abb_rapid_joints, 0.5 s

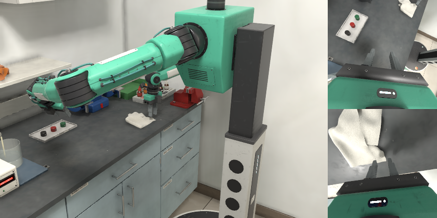R joints 44 41 -79 103 53 -77 66, 477 -180 42, 0 3 -100, -7 -100 -3, 31. L joints 60 69 -78 93 117 -53 -69, 582 364 217, 17 -62 -77, -97 -26 0, 45. Torso joints 800. Base. Camera -520 1298 832, 49 -78 -39, -85 -53 1
T_ROB_R: MoveAbsJ [44.3,41.0,-79.0,102.7,53.0,-76.9,66.1], vmax, fine, tool0;
T_ROB_R: g_MoveTo 31.5;
T_ROB_L: MoveAbsJ [60.2,69.4,-78.5,92.6,117.3,-53.1,-69.4], vmax, fine, tool0;
T_ROB_L: g_MoveTo 44.7;
Set_torso [799.8];
Set_base [0.0,0.0,0.0];

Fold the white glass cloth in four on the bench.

T_ROB_R: MoveAbsJ [43.9,40.7,-79.1,102.0,52.6,-76.4,65.8], vmax, fine, tool0;
Set_base [0.0,-0.1,0.0];
